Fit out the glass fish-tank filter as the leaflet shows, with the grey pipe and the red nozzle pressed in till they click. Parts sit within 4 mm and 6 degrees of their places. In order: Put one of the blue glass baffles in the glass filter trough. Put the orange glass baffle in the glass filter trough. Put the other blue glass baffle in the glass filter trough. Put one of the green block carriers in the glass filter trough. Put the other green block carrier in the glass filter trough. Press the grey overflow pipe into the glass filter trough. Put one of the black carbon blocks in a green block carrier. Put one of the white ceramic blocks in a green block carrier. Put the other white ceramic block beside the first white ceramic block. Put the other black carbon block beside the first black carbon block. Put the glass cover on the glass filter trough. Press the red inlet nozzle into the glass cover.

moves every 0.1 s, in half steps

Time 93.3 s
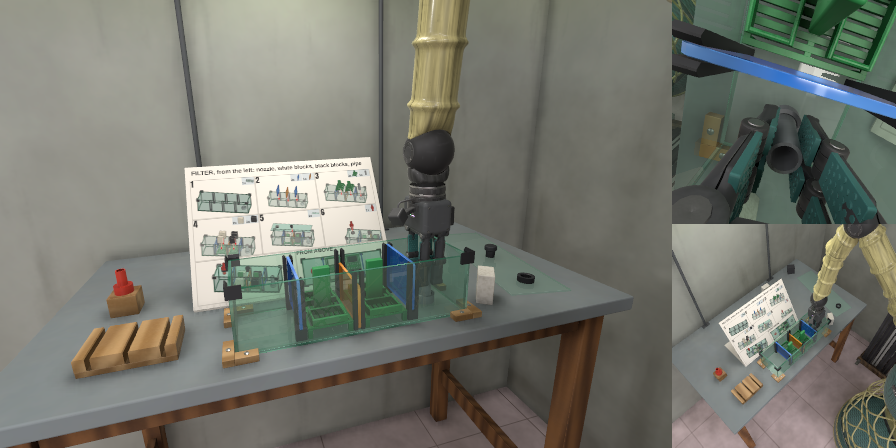C516 R543573405501600500473500596021e551397380

hold
hold
R501498497
hold
hold
hold
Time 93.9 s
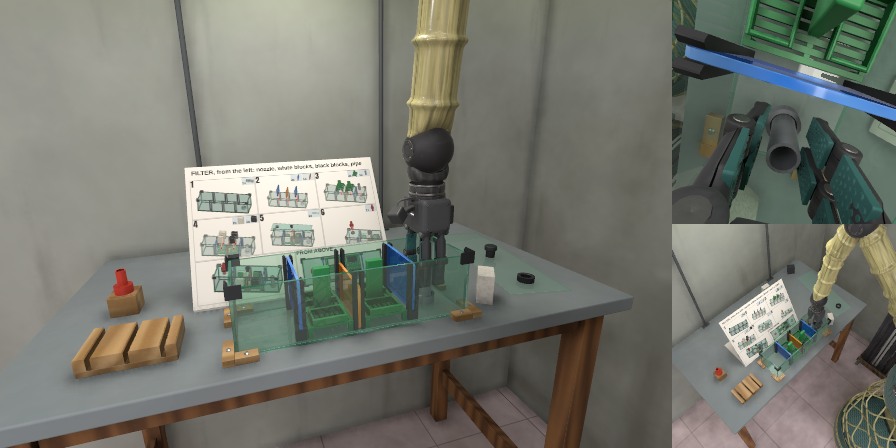C516 R543572405501600500473500596037e551397379

R500472500
R500442500
R501422497e517446426
R501416497500500500540
R499412503500506500540
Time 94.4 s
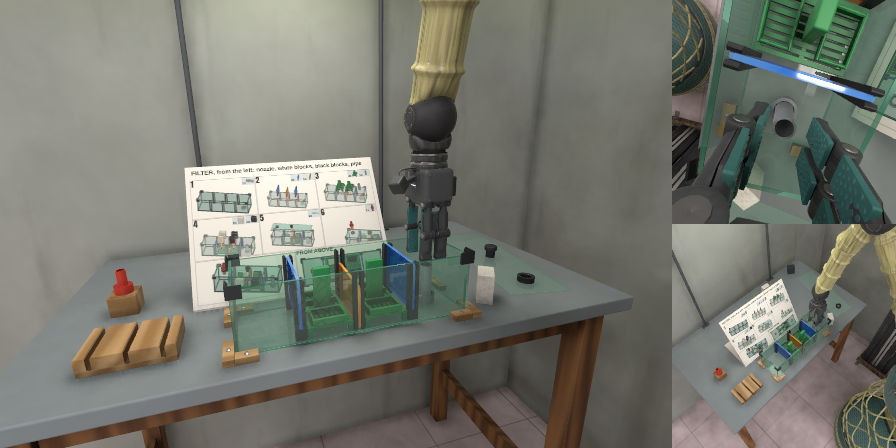C516 R543557404500600501473499596038e556386365

R505412509500514500540
R513414523500524500529
R522420538499534498500
R528432553499536498500e495486455
R532442564500536500500e490494474
